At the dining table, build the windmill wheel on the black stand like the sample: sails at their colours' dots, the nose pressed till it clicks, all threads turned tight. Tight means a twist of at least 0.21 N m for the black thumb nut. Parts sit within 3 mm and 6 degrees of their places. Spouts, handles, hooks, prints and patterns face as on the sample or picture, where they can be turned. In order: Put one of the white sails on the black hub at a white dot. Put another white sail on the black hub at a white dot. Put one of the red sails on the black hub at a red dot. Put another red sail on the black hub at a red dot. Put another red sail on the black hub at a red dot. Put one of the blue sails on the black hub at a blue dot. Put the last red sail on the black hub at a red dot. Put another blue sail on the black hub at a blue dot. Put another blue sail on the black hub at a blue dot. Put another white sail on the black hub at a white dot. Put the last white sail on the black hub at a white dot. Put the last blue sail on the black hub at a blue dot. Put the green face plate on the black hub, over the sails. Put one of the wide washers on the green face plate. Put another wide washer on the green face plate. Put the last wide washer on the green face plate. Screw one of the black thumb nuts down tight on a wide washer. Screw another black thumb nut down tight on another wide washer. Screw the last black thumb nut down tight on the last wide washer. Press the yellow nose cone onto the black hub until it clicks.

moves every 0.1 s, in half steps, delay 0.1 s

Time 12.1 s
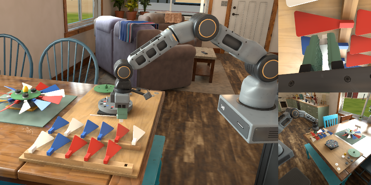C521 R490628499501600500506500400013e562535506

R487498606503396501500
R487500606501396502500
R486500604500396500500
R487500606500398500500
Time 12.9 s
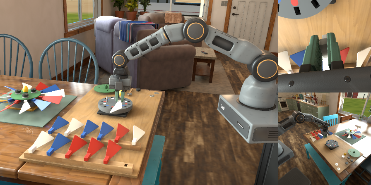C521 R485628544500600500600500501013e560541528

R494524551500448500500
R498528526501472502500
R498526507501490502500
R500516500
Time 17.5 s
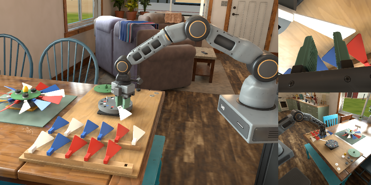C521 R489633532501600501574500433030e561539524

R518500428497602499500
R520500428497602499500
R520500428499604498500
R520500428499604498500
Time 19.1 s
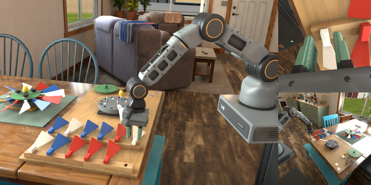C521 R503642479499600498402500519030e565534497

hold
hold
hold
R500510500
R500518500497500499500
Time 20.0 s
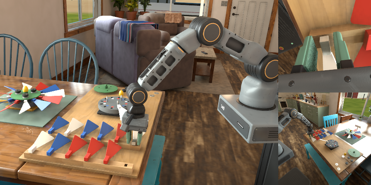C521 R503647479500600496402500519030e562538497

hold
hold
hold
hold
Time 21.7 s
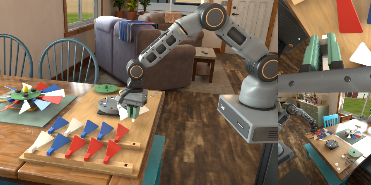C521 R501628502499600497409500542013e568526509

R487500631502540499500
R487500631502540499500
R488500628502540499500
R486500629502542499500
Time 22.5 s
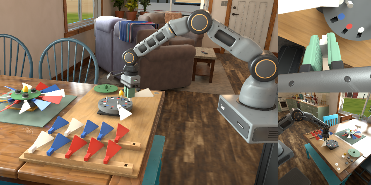C521 R496628557499600499450500587013e565534536

R491526575502524499500
R494536540500514500500
R499538515
R501528502
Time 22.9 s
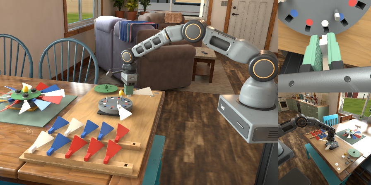C521 R494633574500600499467500595013e563545544

R499512498
hold
hold
hold
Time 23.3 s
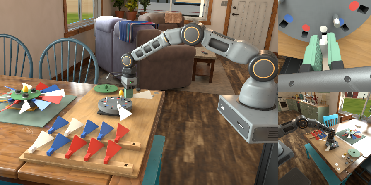C521 R494637575500600499467500595013e563547545

R500500500
R498502501502500499500
R498506501
R499510498
R500510500
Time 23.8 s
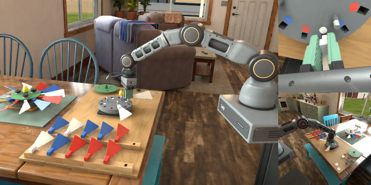C521 R494638575500600500467500595013e563548545

R500512500
R500512500
R502514499
R502516499
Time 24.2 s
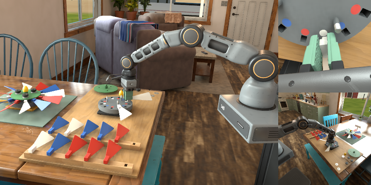C521 R494640575500600500467500595013e562549545

R500518500
R500516500
R500512500
hold
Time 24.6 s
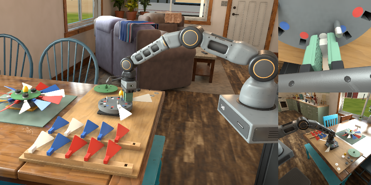C521 R494642575500600500467500595013e562550545

hold
R500500500
hold
hold
hold
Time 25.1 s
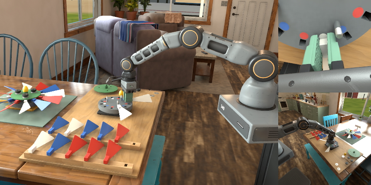C521 R494642575500600500467500595013e562550545

R500500500500500500510
R500500500500500500507
hold
hold
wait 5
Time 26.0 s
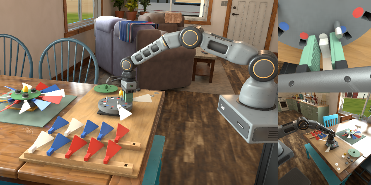C521 R494642575500600500467500595020e562550545

R500492500
R500482500
R502458499
R502434499
R500438500
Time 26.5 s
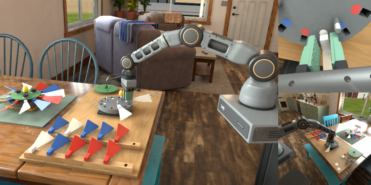C521 R494638575500600500467500595020e562548545

R500466500
R500490500
hold
hold
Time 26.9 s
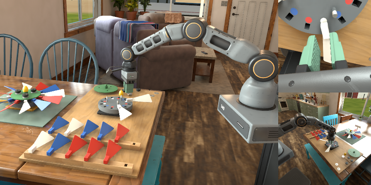C521 R494629575500600500467500595020e564543544

hold
R500500500 B501500499
B507500496
B518500490
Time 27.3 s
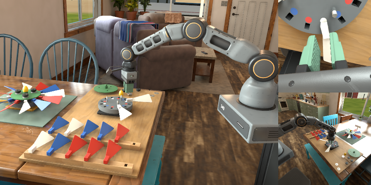C521 R493629575500600500468500595020e563543544

B530500483
B541499476
B550499471
R499500503 B558498467
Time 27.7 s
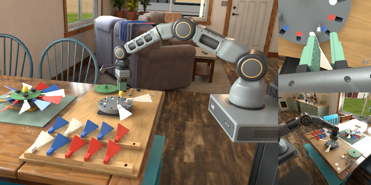C521 R483629582500600500473500596020e554543546

B562498466
R501500502 B566498464
B567498464
B564498464
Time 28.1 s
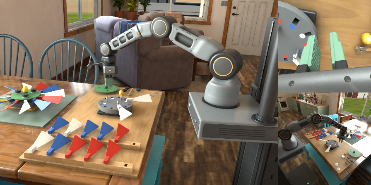C521 R463629597500600500483500599020e531543555

B560498466
B554498470
B547499475
B536499482
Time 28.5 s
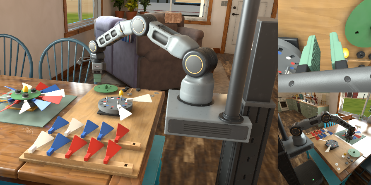C521 R446629615500600500494500600020e506543567

R501498497 B525499487
B513499492
hold
hold
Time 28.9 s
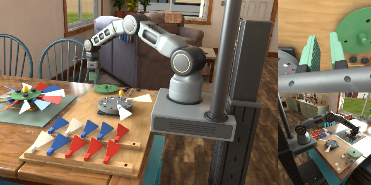C521 R442629619500600500496500600020e500543570

hold
hold
B500500500
hold
R501500496
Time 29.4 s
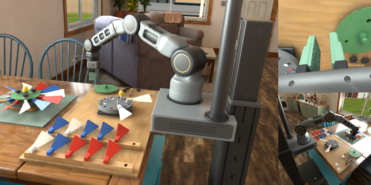C521 R442629619500600500496500600020e500543569

R503500484500496500510
R511500450500488500500
R518500416500480500500
R524498389500476500500
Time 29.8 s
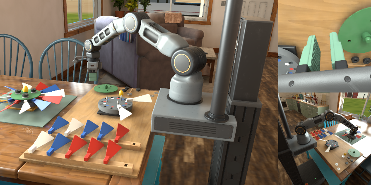C521 R443629614500600500492500600023e501539567

R526500377500474500500
R529500372500472500500
R529500372498470501500
R529500372498470501500
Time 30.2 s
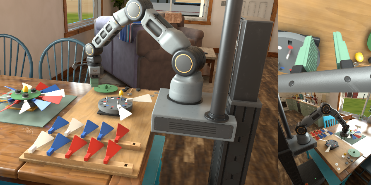C521 R449629586499600501471499596030e504521552

R529500372498472501500
R526500371498472501500
R526500371498470501500
R528502370500470500500
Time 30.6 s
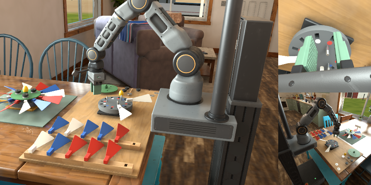C521 R454629562498600500453499589030e507514542

R528502370500470500500
R528500370497472499500
R528500368497472499500
R526500371498472501500
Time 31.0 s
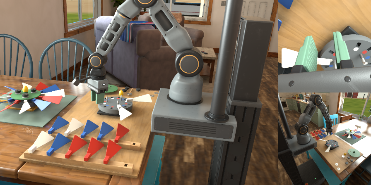C521 R460629535499600500435499576030e509509529

R526500371498472501500
R526500371498470501500
R528500370498470501500
R528500368497470499500
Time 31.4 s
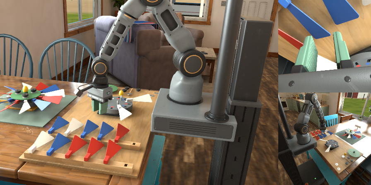C521 R466629507498600499421499561030e512507515

R526500369497472499500
R526500369498472501500
R528500368498472501500
R528500368497470499500
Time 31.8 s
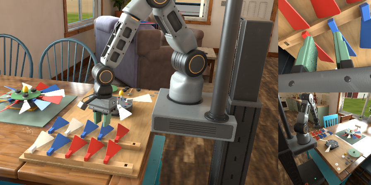C521 R473629476498600498408499540030e516509499

R527506373497472499500
R524526389498476501500
R517548412498480501500
R507560447497488499500
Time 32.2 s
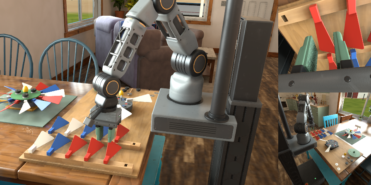C521 R478631454499600498403499524030e517513489

R501558478
R498540494
R499516498
hold
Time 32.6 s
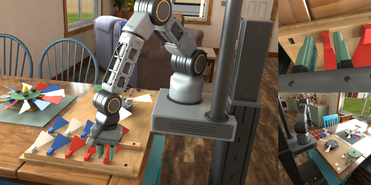C521 R479643447499600497402500519030e513521481

hold
R498500501
hold
R500502500
R501510502
R499518503
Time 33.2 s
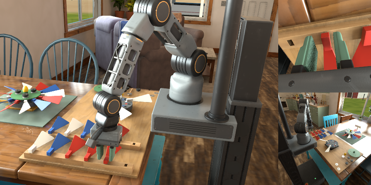C521 R479643447499600497402500519030e513521481

R497522503
R499520503500500500470
R501512502
hold
